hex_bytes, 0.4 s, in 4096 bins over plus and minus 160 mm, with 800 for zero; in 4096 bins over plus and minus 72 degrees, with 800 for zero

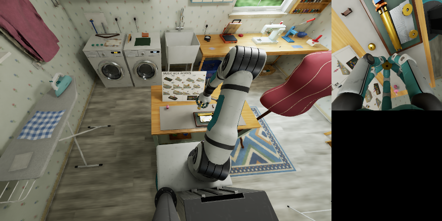R 317 793 561, -1 100 0, -97 -1 -23, 19, tips 0 -17 146, 17 -5 147, 11 14 146, -11 15 146, -16 -5 146. Base. Camera 941, 1 84 54, 100 -1 0

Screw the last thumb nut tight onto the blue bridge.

A132B881F80680C6C8F84800800800800800800800800800800800800800800800800800800
